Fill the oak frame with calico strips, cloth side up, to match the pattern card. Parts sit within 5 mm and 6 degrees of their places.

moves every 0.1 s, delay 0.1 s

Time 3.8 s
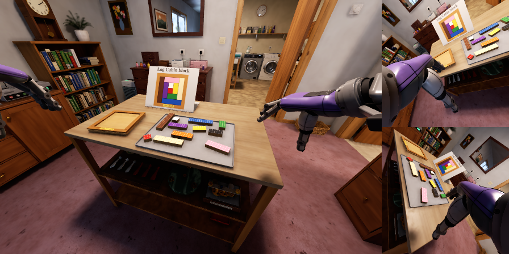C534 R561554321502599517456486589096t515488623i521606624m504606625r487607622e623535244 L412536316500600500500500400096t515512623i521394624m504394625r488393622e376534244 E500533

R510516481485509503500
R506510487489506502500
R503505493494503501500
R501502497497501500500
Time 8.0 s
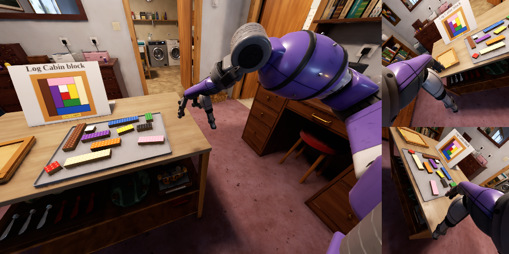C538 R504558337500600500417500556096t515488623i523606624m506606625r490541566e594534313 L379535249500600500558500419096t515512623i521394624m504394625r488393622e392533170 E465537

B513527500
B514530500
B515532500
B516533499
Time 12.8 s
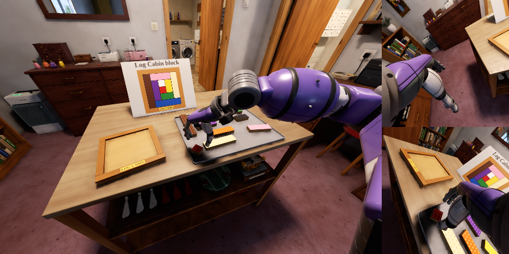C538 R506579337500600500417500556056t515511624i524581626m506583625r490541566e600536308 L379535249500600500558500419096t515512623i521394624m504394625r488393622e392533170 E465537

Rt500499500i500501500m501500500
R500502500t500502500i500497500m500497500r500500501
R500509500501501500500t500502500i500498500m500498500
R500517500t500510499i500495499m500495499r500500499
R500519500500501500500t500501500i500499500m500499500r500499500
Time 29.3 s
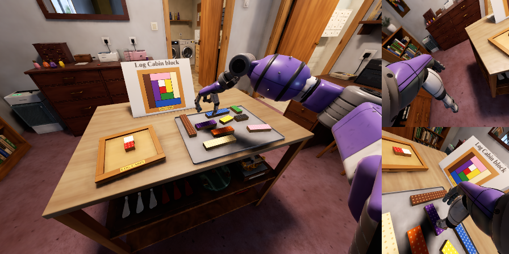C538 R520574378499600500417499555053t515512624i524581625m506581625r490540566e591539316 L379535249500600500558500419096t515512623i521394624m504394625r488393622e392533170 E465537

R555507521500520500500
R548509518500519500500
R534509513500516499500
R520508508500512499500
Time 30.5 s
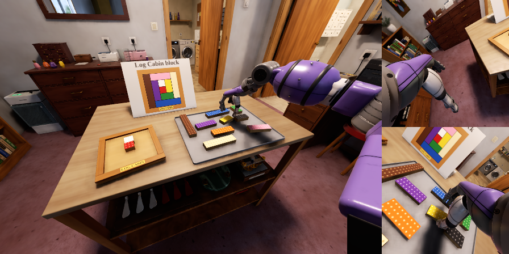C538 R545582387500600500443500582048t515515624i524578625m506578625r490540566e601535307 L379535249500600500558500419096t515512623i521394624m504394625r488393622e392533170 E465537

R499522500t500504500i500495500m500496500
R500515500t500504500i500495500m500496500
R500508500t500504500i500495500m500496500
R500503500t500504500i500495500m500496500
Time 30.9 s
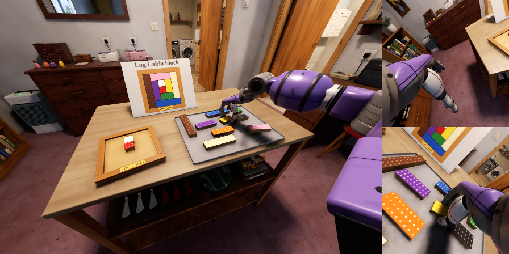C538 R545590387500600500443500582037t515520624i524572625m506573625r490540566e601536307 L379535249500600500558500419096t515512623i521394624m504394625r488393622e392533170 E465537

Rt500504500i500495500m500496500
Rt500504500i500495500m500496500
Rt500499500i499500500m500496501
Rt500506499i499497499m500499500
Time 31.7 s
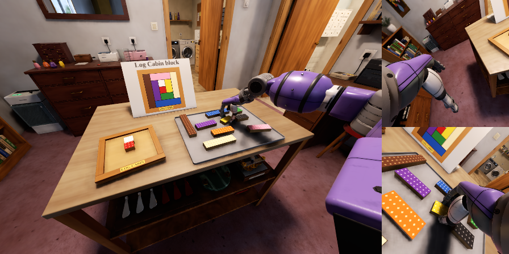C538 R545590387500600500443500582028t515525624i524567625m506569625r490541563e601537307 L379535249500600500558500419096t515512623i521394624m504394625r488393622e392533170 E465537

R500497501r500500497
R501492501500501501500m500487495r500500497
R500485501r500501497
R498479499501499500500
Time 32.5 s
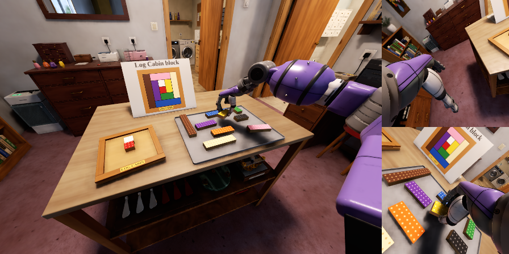C538 R535578383500600501429499570028t515525624i524567625m506568625r490542557e599537309 L379535249500600500558500419096t515512623i521394624m504394625r488393622e392533170 E465537

R442489475500476500500e479504519
R439491475500476500500
R438495474499476500500
R437496474499476500500
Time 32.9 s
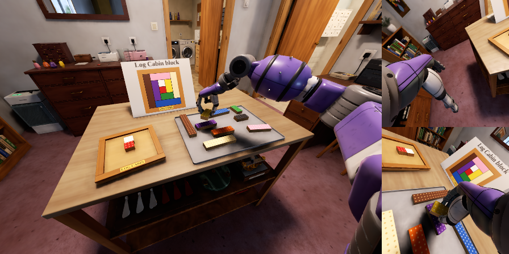C538 R513574374500600500411500545028t515525624i524567625m506568625r490543556e592538315 L379535249500600500558500419096t515512623i521394624m504394625r488393622e392533170 E465537

R439497475500477500500
R439499474500476501500
R440500475500477501500e455507518
R438501475500477501500e449504517
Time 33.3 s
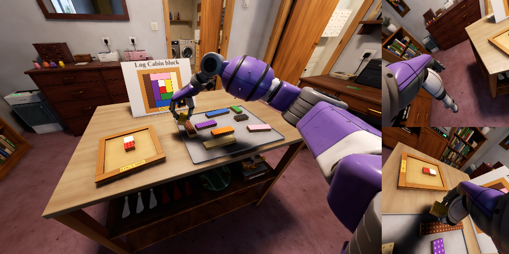C538 R488573363500600500401500513028t515525624i524567625m506568625r490543556e575543325 L379535249500600500558500419096t515512623i521394624m504394625r488393622e392533170 E465537

R437503474500476500500e444504514
R440506475500476500500e442505510
R445508477500476500500e443504505
R451509479500478501500
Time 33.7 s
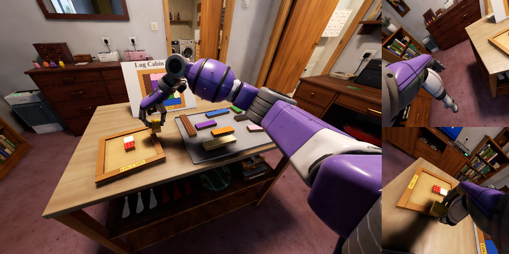C538 R462575353500600500402500478028t515525624i524567625m506568625r490543556e552545331 L379535249500600500558500419096t515512623i521394624m504394625r488393622e392533170 E465537

R465509485500482501500
R481510492500488500500
R492507497501493500500
hold
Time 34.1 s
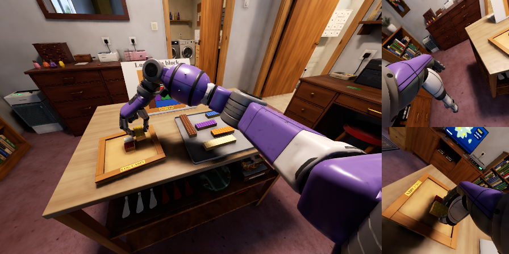C538 R450579348500600499410500456028t515525624i524567625m506568625r490543556e535546330 L379535249500600500558500419096t515512623i521394624m504394625r488393622e392533170 E465537

hold
hold
R499506499500502500500
R497510498499503500500
R498511498499503500500
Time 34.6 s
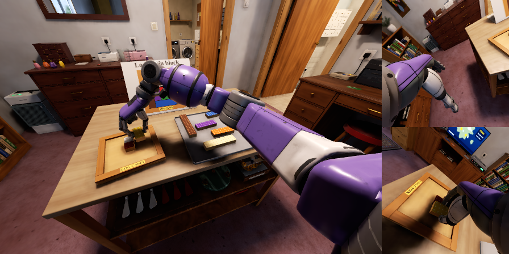C538 R449580347500600500410500455028t515525624i524567625m506568625r490543556e534547330 L379535249500600500558500419096t515512623i521394624m504394625r488393622e392533170 E465537

R498508499t504529490r500501500
R497506498
R495503497
R496501498
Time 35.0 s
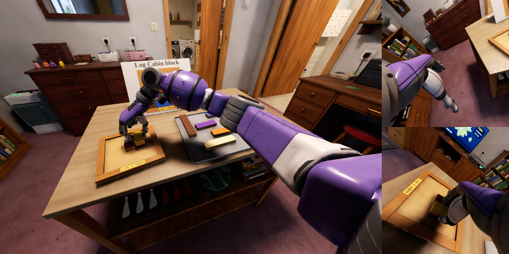C538 R448584346500600499409499458028t515525624i524567625m506568625r490543556e534549330 L379535249500600500558500419096t515512623i521394624m504394625r488393622e392533170 E465537

R498500500500500501500
R501501501498500505500
R504503502495500510500
R505504503493500513500
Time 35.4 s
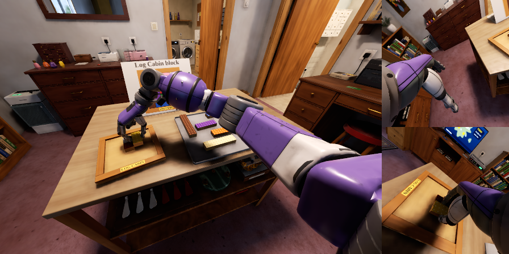C538 R447584346497600498409497458028t515525624i524567625m506568625r490544556e534550330 L379535249500600500558500419096t515512623i521394624m504394625r488393622e392533170 E465537

R504504503493500512500
R502503501496500507500
hold
hold
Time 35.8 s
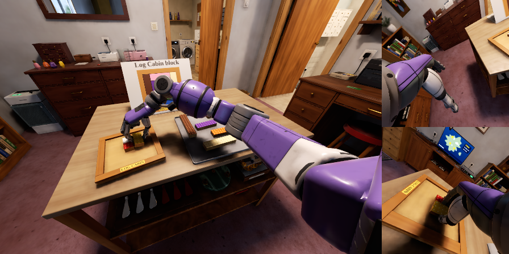C538 R448585347482598490411479459028t515525624i524567625m506568625r490544556e539556329 L379535249500600500558500419096t515512623i521394624m504394625r488393622e392533170 E465537

R501501500500500500500
hold
R500501500t502515496i499492498m499493497
Rt500499500i500499500m500499500
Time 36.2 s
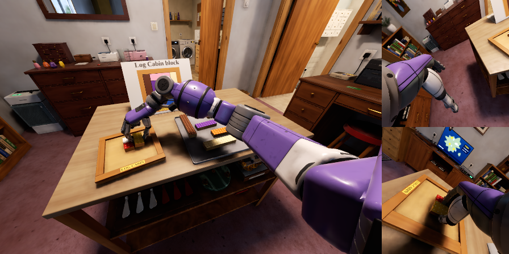C538 R448586347481598490411479459028t516525624i524567625m506568625r490544556e540556329 L379535249500600500558500419096t515512623i521394624m504394625r488393622e392533170 E465537

R500502500i500501500m500501500
R500502500t500499500i500502500m500502500
Ri500503500m500503500
Rt500499500i500503500m500503500
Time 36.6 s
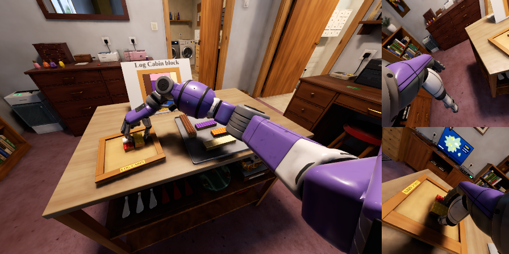C538 R448586347481598490411479459032t515522625i524568625m506570625r490544556e539556329 L379535249500600500558500419096t515512623i521394624m504394625r488393622e392533170 E465537

R499497499t500493499i500510500m500509500r500498504
R499490499t500488500i500518500m500516500r500497506
R500482500t500485500i500519500m500518500r500497507e500489503
R500477500t500484500i500516500m500516500r500499505e500485504
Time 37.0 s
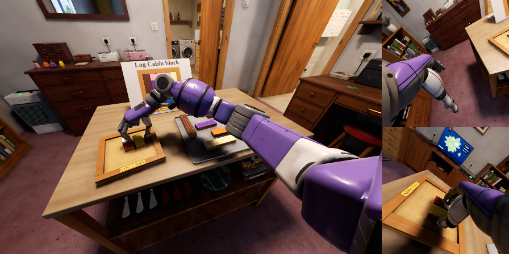C538 R448583346481598490411479459055t515513624i524583625m506583625r490541561e539555329 L379535249500600500558500419096t515512623i521394624m504394625r488393622e392533170 E465537

R508477505500505500500t500485500i500512500m500513500r500500504e510489503
R521482511500513499500m500507500e527492502
R536488520501520498500
R547492526501522497500
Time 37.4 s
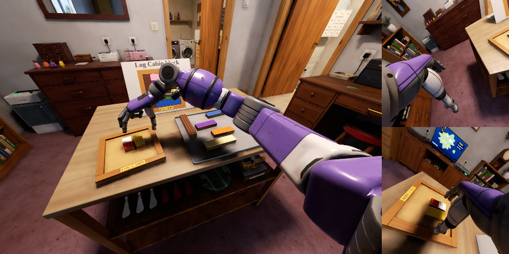C538 R454575350482598493407480470087t515496624i524598625m506598625r490540566e545551330 L379535249500600500558500419096t515512623i521394624m504394625r488393622e392533170 E465537

R553495530500522497500
R556497532500521497500
R558498533500521497500e547489488
R558498533500521497500
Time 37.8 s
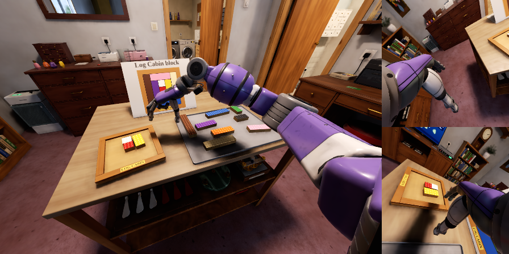C538 R476573363484599499401484501088t515495624i524598625m506598625r490540566e565548328 L379535249500600500558500419096t515512623i521394624m504394625r488393622e392533170 E465537

R558499533500521497500
R558501533500520497500
R558500533499520497500
R557501533499520497500
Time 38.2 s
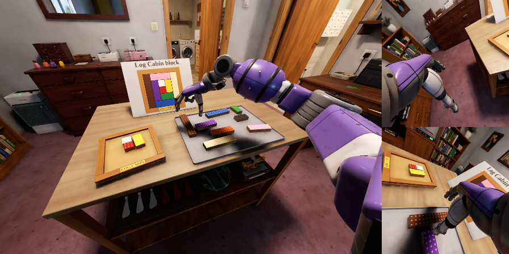C538 R500573376488599503405488530088t515495624i524598625m506598625r490540566e581544322 L379535249500600500558500419096t515512623i521394624m504394625r488393622e392533170 E465537

R559502534499521497500
R559502534499521497500
R558502533499521497500e513491491
R558503533499521498500
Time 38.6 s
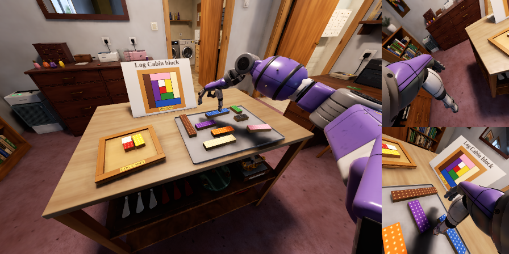C538 R525573390493600503418492557088t515495624i524598625m506598625r490540566e589541317 L379535249500600500558500419096t515512623i521394624m504394625r488393622e392533170 E465537

R557504534499521498500
R558506534498522497500
R555506532498522497500
R550508529498522498500
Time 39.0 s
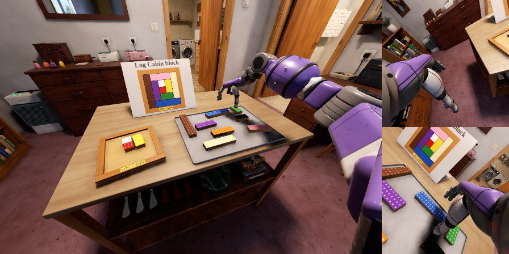C538 R550575404497600502440497580088t515495624i524598625m506598625r490540566e590540316 L379535249500600500558500419096t515512623i521394624m504394625r488393622e392533170 E465537

R538509523499518498500
R524508515499514498500
R512506508500510498500
R504504504
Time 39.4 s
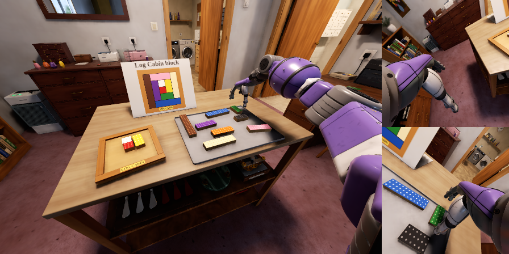C538 R564579413499600500462500592088t515495624i524598625m506598625r490540566e586540319 L379535249500600500558500419096t515512623i521394624m504394625r488393622e392533170 E465537

hold
R499500500500500500500
hold
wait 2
R499510501t500503500i500498500m500499500
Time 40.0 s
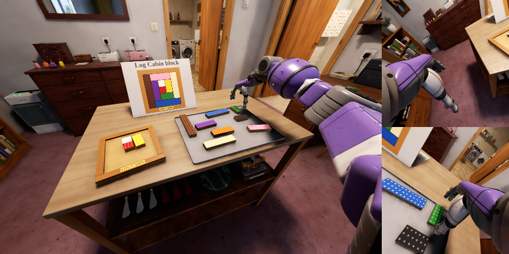C538 R564579413500600500463500593088t515495624i524598625m506598625r490540566e586540319 L379535249500600500558500419096t515512623i521394624m504394625r488393622e392533170 E465537

R498518501500499500500t500508501i499496500m500496500
R498521501t500502500i500498500m500497500
R499518500500499500500t500505500i500497500m500497500
R500515500t500514500i500493501m500493500r500500498
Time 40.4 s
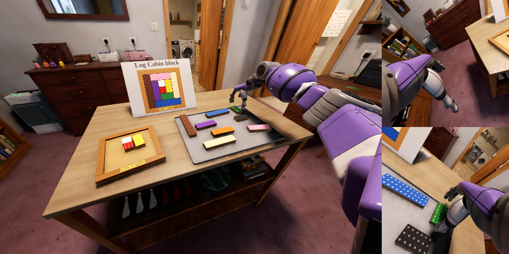C538 R564585413500600500462500593079t515500625i524595625m506595625r490540566e586542319 L379535249500600500558500419096t515512623i521394624m504394625r488393622e392533170 E465537

R500512500t500502500i500498500m500498500r500500501
R500507500t499494499i500502499m500502500r500500501
R500502500i500504499
Ri500502500
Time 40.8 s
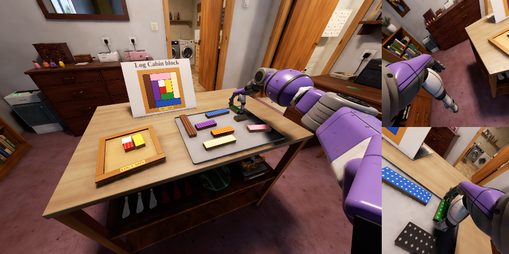C538 R564590413500600500462500592073t515504625i524592625m506592625r490540566e586544319 L379535249500600500558500419096t515512623i521394624m504394625r488393622e392533170 E465537

hold
Rt500504500i500495500m500497500
R500501500t500507500m500495500
R500502500500500499500i500495500m500495500
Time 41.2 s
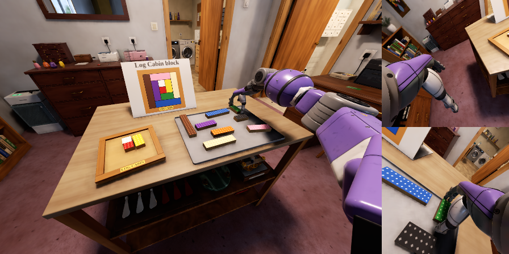C538 R564590413500600500462500592072t515503624i524590625m506591625r490540566e586544319 L379535249500600500558500419096t515512623i521394624m504394625r488393622e392533170 E465537

Rt500506500i500494500m500495500
Rt500506500i500494500m500495500
Rt500501500i500499500m500495500
Rt500502500i500499500m500499500
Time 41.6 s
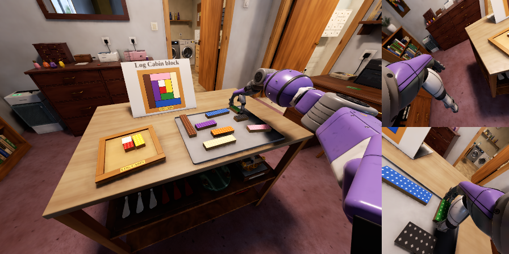C538 R564590413501600500462500592066t515507624i524587625m506588625r490540566e586544319 L379535249500600500558500419096t515512623i521394624m504394625r488393622e392533170 E465537

Rt501513500i499493500m500495500r500500498
Rt502524498i499488500m500489499r500500497
Rt502530496i499484499m500485498r500500497
Ri499483499r500500497
Rt502529495i499482498m500483497r500500497
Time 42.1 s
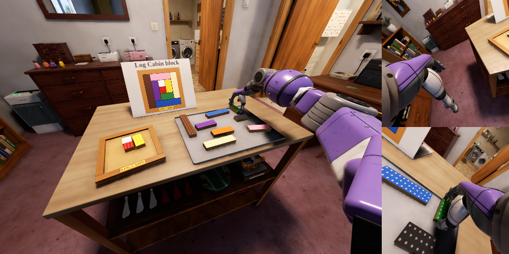C538 R564590413501600500462500592062t515510624i524587625m506588625r490540563e586544319 L379535249500600500558500419096t515512623i521394624m504394625r488393622e392533170 E465537

Rr500500497
R500500500i498482499r500500497
R500497499499500501500
R500492499r500501497
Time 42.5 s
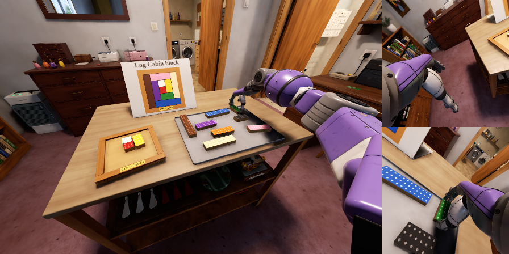C538 R564590413500600500462500592062t514510625i524587625m507587625r490540559e586544319 L379535249500600500558500419096t515512623i521394624m504394625r488393622e392533170 E465537

R500484500
R498478499500499500500e501490501
R489477492500492500500t503530495m499485498r500501499
R478478484500485500500
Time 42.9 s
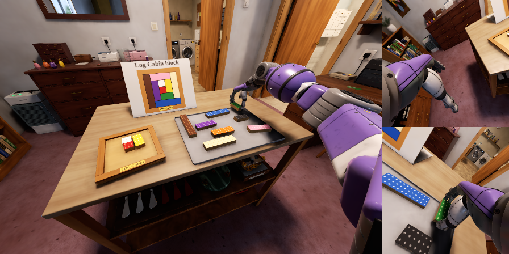C538 R563583413500600499461501592062t514509625i523586625m507586625r490542557e586542319 L379535249500600500558500419096t515512623i521394624m504394625r488393622e392532170 E465537

R465482475500481500500
R456487469500479500500
R452491466499479500500
R449492464499479500500
